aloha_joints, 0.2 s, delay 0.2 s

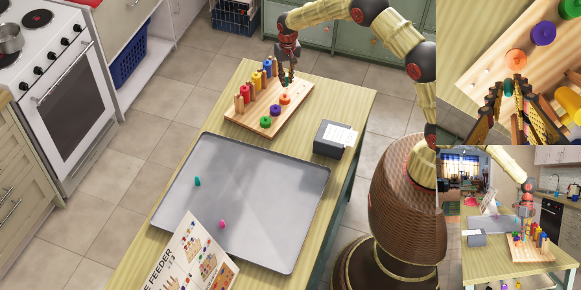R joints 49 35 28 69 0 48 24, 479 -516 104, 0 1 -100, 96 29 0, 18. Torso joints 249. Base. Camera 557 1011 1580, 9 -63 -77, -100 -6 -7
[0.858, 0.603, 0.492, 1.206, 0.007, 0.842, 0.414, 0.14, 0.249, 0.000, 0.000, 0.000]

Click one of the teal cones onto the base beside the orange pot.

[0.888, 0.669, 0.482, 1.150, 0.006, 0.833, 0.451, 0.07, 0.249, 0.000, 0.000, 0.000]
